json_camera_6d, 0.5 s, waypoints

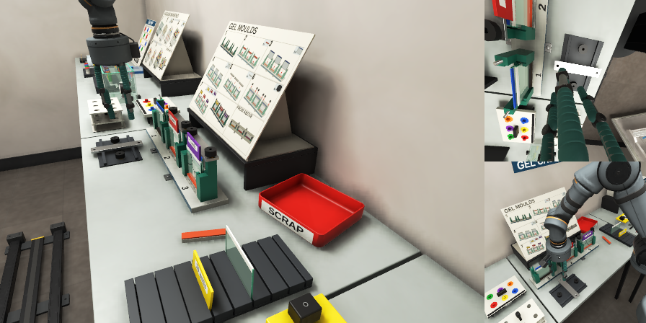R -334 -140 862, 3 87 49, -18 48 -86, 52. Base. Camera 399, 2 -88 -47
{"arm": {"position": [-0.334, -0.140, 0.862], "rotation": [0.983, 0.064, -0.171, -0.181, 0.485, -0.856], "gripper": 0.052}, "base": [0.000, 0.000, 0.000]}

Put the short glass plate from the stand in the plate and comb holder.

{"arm": {"position": [-0.273, -0.184, 0.883], "rotation": [0.847, -0.358, 0.394, 0.520, 0.397, -0.756], "gripper": 0.101}, "base": [0.000, 0.000, 0.000]}
